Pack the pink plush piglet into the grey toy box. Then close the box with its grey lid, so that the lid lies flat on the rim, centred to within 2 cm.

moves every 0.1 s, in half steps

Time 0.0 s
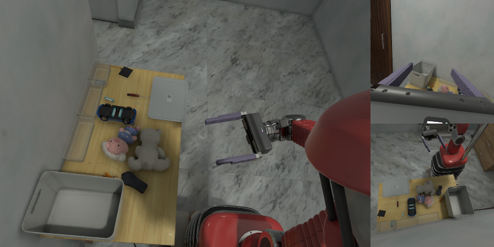C558 R542666330402511481480494598128

R500498500
R495502504499498498500
R488510509499494496500
R476522520497490493500
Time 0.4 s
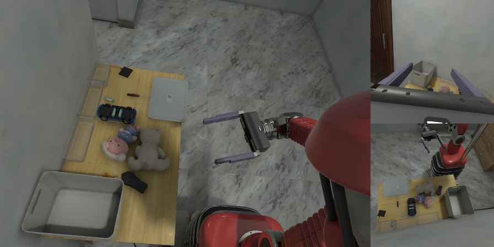C558 R541667331403512479478495597128

R464532533498488490500
R453544544499486487500
R445552552500486485500
R439558558500488485500
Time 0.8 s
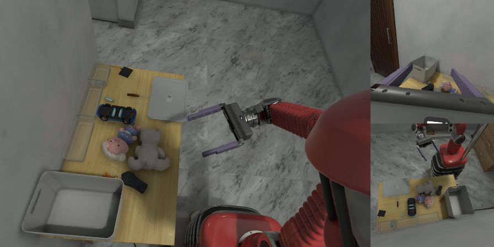C558 R532676339407520469468498595128

R438560561502488484500
R438560561504488483500
R438558561506488483500
R436558561507488484500
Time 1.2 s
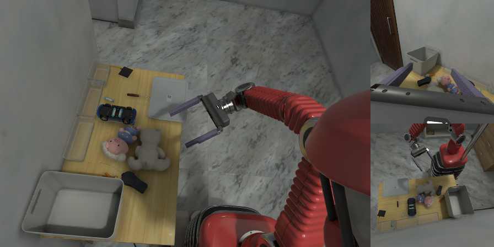C558 R519689352414531461459500591128

R437560563509490484500
R439560563509490484500
R439558563511492485500
R437560565512492487500
